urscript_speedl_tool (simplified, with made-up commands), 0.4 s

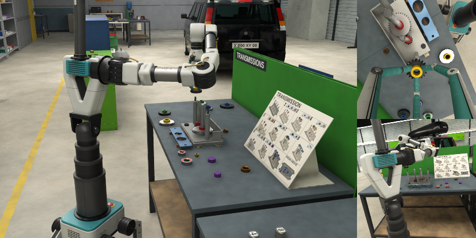R 92 444 1846, 0 100 0, -67 0 74, 23, tips 0 -17 198, 15 10 198, -16 9 198. Base. Camera 665, 0 32 95, 100 0 0

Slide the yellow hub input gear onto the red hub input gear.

speedl(in_tool([0.090, -0.134, 0.014, 0.00, 0.00, 0.00]), a=5)
rq_move(243)
set_thumb([0.000, 0.000, 0.000])
set_index([0.000, 0.000, 0.000])
set_middle([0.000, 0.000, 0.000])
set_base([0.000, 0.000, 0.000])
